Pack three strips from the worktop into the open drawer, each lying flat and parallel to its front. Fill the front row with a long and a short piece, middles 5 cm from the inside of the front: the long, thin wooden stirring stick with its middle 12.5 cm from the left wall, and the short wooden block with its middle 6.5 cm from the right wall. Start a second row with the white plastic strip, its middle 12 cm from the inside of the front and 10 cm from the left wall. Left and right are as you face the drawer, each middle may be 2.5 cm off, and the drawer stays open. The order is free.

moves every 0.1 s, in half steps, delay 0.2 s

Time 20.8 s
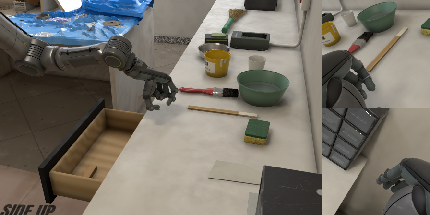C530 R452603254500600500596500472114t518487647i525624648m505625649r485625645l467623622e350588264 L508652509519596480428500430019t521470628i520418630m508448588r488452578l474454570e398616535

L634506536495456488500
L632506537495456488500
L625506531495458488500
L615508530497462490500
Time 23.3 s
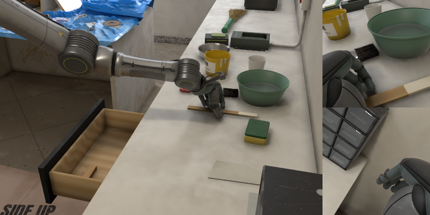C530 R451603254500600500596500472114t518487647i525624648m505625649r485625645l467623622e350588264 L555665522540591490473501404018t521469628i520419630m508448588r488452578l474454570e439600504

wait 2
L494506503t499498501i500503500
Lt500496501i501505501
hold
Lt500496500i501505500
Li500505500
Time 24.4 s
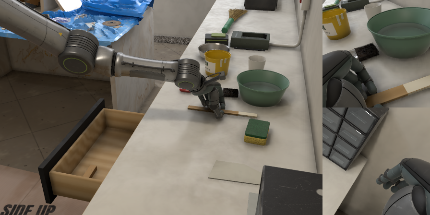C530 R452603254500600500596500472114t518487647i525624648m505625649r485625645l467623622e350588264 L555665521540591490473501404010t521465627i521427630m508448588r488452578l474454570e439600504

Lt499500500i500501499
Lt500496499i501504498m500500498r500500499l501500499
Lt500493497i501507496m500500496r500500496l501499497
L494504505t500491497i501509496
Lt501490496i502510495m500500496l501499497
Lm500500496r500500497l501499497
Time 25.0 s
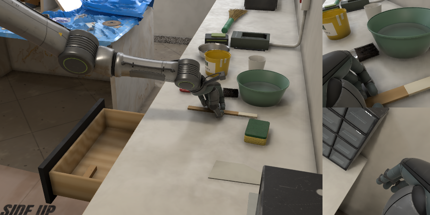C530 R452603254500600500596500472114t518487647i525624648m505625649r485625645l467623622e350588264 L555665521540591490473501404006t521463627i522430629m508448586r488452576l475453569e439600504

Lm500500496r500500497
Lt500490496m500500496r500499497l500500497
Lm500500496r500499497l500500497
L496498502
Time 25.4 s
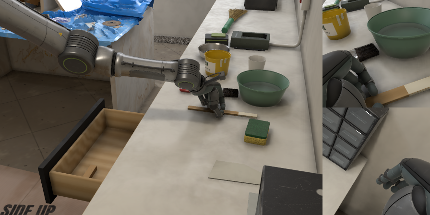C530 R452603254500600500596500472114t518487647i525624648m505625649r485625645l467623622e350588264 L554665521540591490473501404006t522463627i522430630m508448581r488452572l475452565e439600504

L496492502m500500497r500499497l500499497
L496482504t500491497i501509496m500499497r500499497
L494468505t500494498i500506497
L490454503500502500500t500496498i500505498m500499498r499499498l500499499
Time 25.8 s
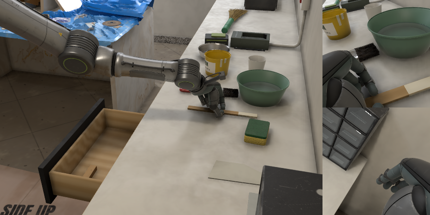C530 R452603254500600500596500472114t518487647i525624648m505625649r485625645l467623622e350588264 L554665521540591490473501404006t521463628i522430630m508448577r488450569l474451562e439600505

L476448502498510500500
L458450504498518500500
L436460506498526500500t500495498i501506497
L416474503498536500500t500494498i501507497r500499500
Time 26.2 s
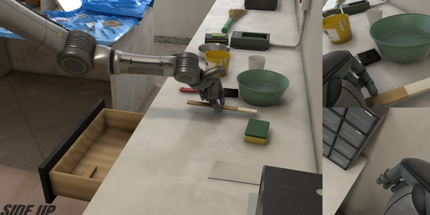C530 R452603254500600500596500472114t518487647i525624648m505625649r485625645l467623622e350588264 L553658521539591489471501404007t521463628i521430630m508447574r488449567l474450560e434603511

L400488503498544500500t501493497i502508496
L390496502496548500500t501491496i502509495
L388500502496550500500t501490496
L388500500496550502500i501510495
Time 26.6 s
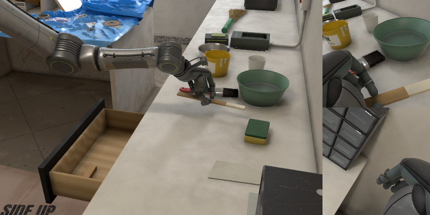C530 R452603254500600500596500472114t518487647i525624648m505625649r485625645l467623622e350588264 L540654521536591481453501412007t521463628i522430630m508447574r488449567l474450560e418609526

L388500500496550502500
L388500500496550502500
L388500500496550502500
L388500500496550502500
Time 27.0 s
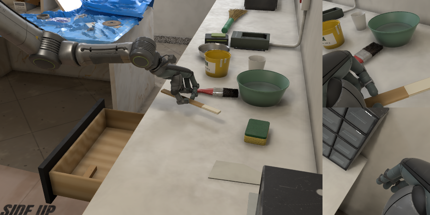C530 R452603254500600500596500472114t518487647i525624648m505625649r485625645l467623622e350588264 L522654520529591471431499428007t521463628i521431630m508447574r488449567l474450560e400610542

L390500500496550502500
L390500500498550502500
L390500500498550502500
L390500500498550502500
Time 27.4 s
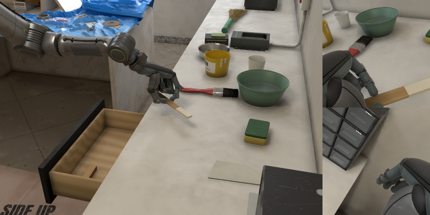C530 R452603254500600500596500472114t518487647i525624648m505625649r485625645l467623622e350588264 L503653519519591464414498449007t521463628i521431630m508447574r488449567l474450560e385604555

L390502502496550502500
L392506502496548502500
L394514501496548504500
L396526503499548506500
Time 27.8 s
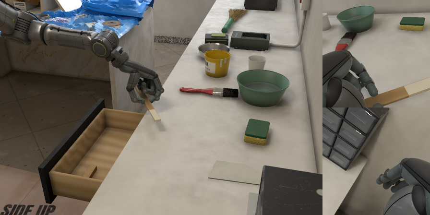C530 R452603254500600500596500472114t518487647i525624648m505625649r485625645l467623622e350588264 L485653518508591460403497474007t521463628i521431630m508447574r488449567l474450560e373595566

L402544503499548508500
L408566506499548510500
L418590507499544512500
L435610510499538512500
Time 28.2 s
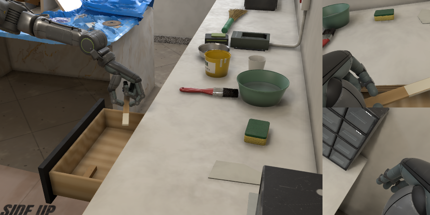C530 R452603254500600500596500472114t518487647i525624648m505625649r485625645l467623622e350588264 L468658518494591460400493500007t521463628i521431630m508447574r488449567l474450560e365592569

L449624513499532514500
L461632515501526512500
L470630519501520510500
L474620520
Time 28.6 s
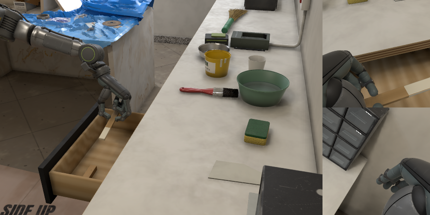C530 R452603254500600500596500472114t518487647i525624648m505625649r485625645l467623622e350588264 L457675519479590462403487521007t521463628i521431630m508447574r488449567l474450560e363602562

L480602520
L485580515
L491560511
L493544507502500500500
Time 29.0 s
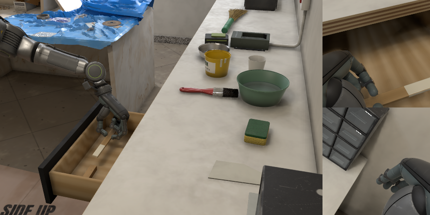C530 R452603254500600500596500472114t518487647i525624648m505625649r485625645l467623622e350588264 L453694522474589464405483528007t521463628i521431630m508447574r488449567l474450560e366610554

L494530505t501491496i502509495r500500499
Lt501494497i501506496
Lt501496498i501504497
hold
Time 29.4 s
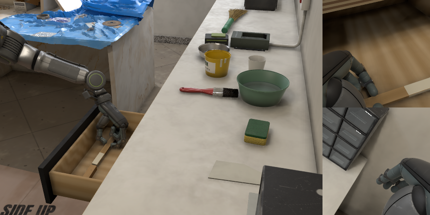C530 R452603254500600500596500472114t518487647i525624648m505625649r485625645l467623622e350588264 L452701523473590464405483528007t521463628i522431630m508447574r488449567l474450560e366613551

hold
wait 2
L498502504
L498504504
hold
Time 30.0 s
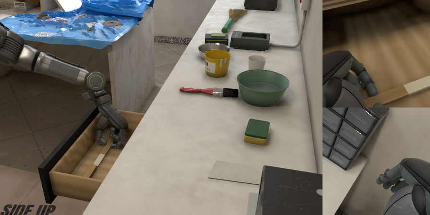C530 R452603254500600500596500472114t518487647i525624648m505625649r485625645l467623622e350588264 L452701523474590465405483527007t522463628i522430630m508447574r488449566l474450560e366613551

hold
L498502504i501504499
Lt500498499i500502499
L500500504t500501500i500499500
hold
L502496502t500501500i500499500
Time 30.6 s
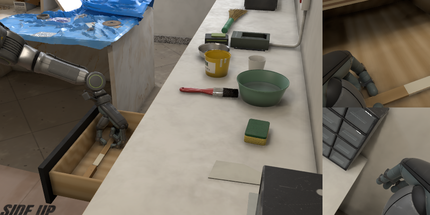C530 R452603254500600500596500472114t518487647i525624648m505625649r485625645l467623622e350588264 L452701523474590465405483527007t522463628i522430630m508447574r488449566l474450560e366613551

L504492500t500502500i500496500m500501503r500501502l500501502
L508480497t499505500i499492500m500501507r500502505l500502504
L512466497500500498500t498508501i498489500m500500508r500501504l501502507
L517442490504496496500t498509501i498489500m500500507r500502507l501501505
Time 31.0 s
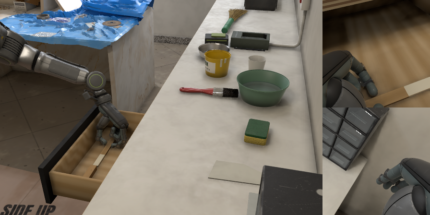C530 R452603254500600500596500472114t518487647i525624648m505625649r485625645l467623622e350588264 L453700523474590465405483527010t522465628i522428629m508447576r488450567l474451561e367612551

L518420480507490491500t498510503i499489500m500500507
L519398470513482485500t497510509i498489506r500500504l500500502
L517384460515476483500t497511513i498489511m500500504r500500502l500500502
L514376457513470483500t499509515i498489516r500500503
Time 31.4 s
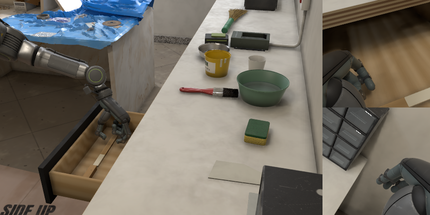C530 R452603254500600500596500472114t518487647i525624648m505625649r485625645l467623622e350588264 L456689520478592467404485522031t519478632i519412631m508448586r488452575l474452567e363608556

L512376455509466485500t502508511i500492514l501500502
L512376457507462487500t503503506
L512378455503456488500t502500502r500500501
L522384452501454490500t500499500l500501501
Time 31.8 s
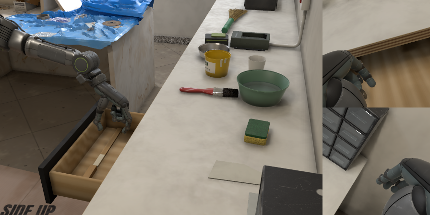C530 R451603254500600500596500472114t518487647i525624648m505625649r485625645l467623622e350588264 L459671514490595471401492507047t518489647i518399648m508448588r488452578l474453569e358602562

L531394447501452490500t499501500
L553414439499452492500
L570434432497450494500t499502500
L590460426495452494500
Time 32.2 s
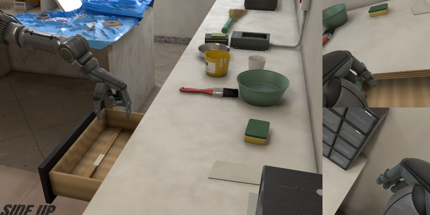C530 R452603254500600500596500472114t518487647i525624648m505625649r485625645l467623622e350588265 L463653506503596472402498482047t519489648i518400650m508448588r488452578l474453571e361603561

L601480421494456497500t499500500
L607494420494458497500l501500500
L609500418494460497500
L611504418494460497500
